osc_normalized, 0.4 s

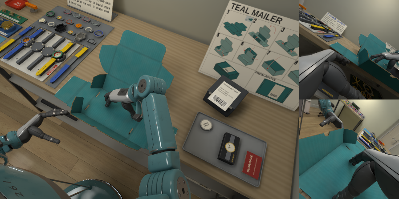R 460 -20 16, -7 4 -100, -3 100 4, 96, tips 16 -11 122, 21 105 125, 4 105 126. L 302 142 0, 45 -86 -23, -89 -46 0, 96, tips 15 12 123, 21 -102 125, 4 -107 125. Base. Camera 208 -257 652, 47 21 -86, 47 -88 4

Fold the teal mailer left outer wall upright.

[0.000, 0.000, 0.000, 0.000, 0.000, 0.000, -0.80, 0.000, 0.000, 0.000, 0.000, 0.000, 0.000, 0.000, 0.000, 0.000, 0.208, 0.003, -0.063, -0.101, -0.053, -0.041, -1.00, 0.000, 0.000, 0.000, 0.000, 0.000, 0.000, 0.000, 0.000, 0.000, 0.000, 0.000, 0.000]
